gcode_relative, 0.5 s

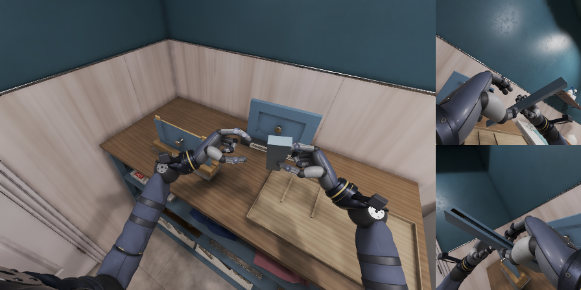R 507 -44 298, -4 100 -9, 85 8 52, 14, tips 15 31 124, 24 60 125, 6 60 125, -10 43 56, -22 42 51. L 500 56 310, -1 -100 -2, -87 2 -50, 38, tips 15 -20 124, 24 -73 126, 6 -73 126, -10 -40 66, -21 -39 59. Base. Head 16 43. Camera 130 23 666, 70 20 -68, 28 -96 0

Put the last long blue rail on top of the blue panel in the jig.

T1 G91 G1 X-4.6 Y28.8 Z9.5 A4.3 B1.5 C-1.7 S0.2
T2 G91 G1 X0.0 Y0.0 Z0.0 A0.0 B0.0 C0.0 S37.9
